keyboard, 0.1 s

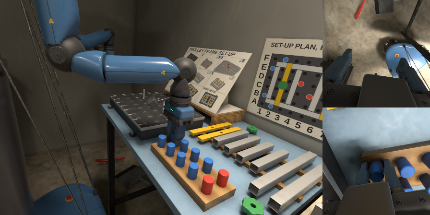R 70 292 507, 0 100 0, 51 0 -86, 31. L -350 199 1250, 0 100 0, 55 0 -83, 94. Base. Camera 331, 3 34 94, 100 -9 0

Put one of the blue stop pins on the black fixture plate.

R> x18
